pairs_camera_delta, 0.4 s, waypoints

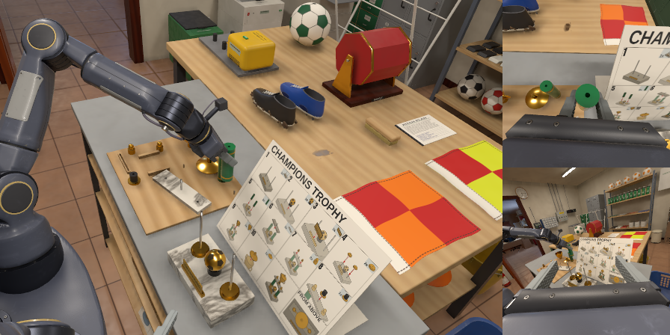R -52 226 529, 30 -54 79, 92 37 -10, 110. L -59 -28 1073, 50 44 75, 43 62 -65, 33. Base. Camera 876, 10 -76 -65

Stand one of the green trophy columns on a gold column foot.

R: position x=+0 y=+0 z=+0 | L: position x=+12 y=+51 z=-143 rotation rx=-1.5 ry=+9.0 rz=+8.0 grip=-33 | base forward=+0 left=+0 turn_left=+0.0
